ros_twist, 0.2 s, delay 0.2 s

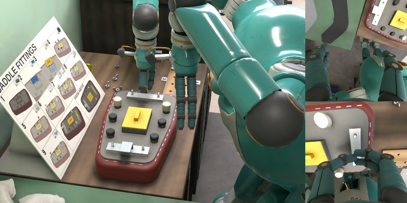R 361 -109 97, -1 -1 -100, -24 -97 1, 0, tips 0 -7 129, 12 4 130, -12 3 130. L 301 250 291, 0 0 -100, 0 -100 0, 126, tips 0 75 145, 12 -74 147, -12 -74 147. Base. Camera 430 1165 912, -6 -83 -56, -100 6 1

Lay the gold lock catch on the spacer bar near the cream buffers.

right_twist: {linear: {x: 0.090, y: -0.127, z: 0.040}, angular: {x: -0.01, y: -0.04, z: 0.54}}
right_gripper: {position: 0.033}
right_thumb: {thumb_x: 0.000, thumb_y: -0.088, thumb_z: 0.006}
right_index: {index_x: 0.000, index_y: 0.092, index_z: -0.003}
right_middle: {middle_x: 0.000, middle_y: 0.094, middle_z: 0.000}
left_twist: {linear: {x: 0.000, y: 0.000, z: 0.000}, angular: {x: 0.00, y: 0.00, z: 0.00}}
left_gripper: {position: 0.126}
left_thumb: {thumb_x: 0.000, thumb_y: 0.000, thumb_z: 0.000}
left_index: {index_x: 0.000, index_y: 0.000, index_z: 0.000}
left_middle: {middle_x: 0.000, middle_y: 0.000, middle_z: 0.000}
cmd_vel: {linear: {x: 0.000, y: 0.000}, angular: {z: 0.00}}
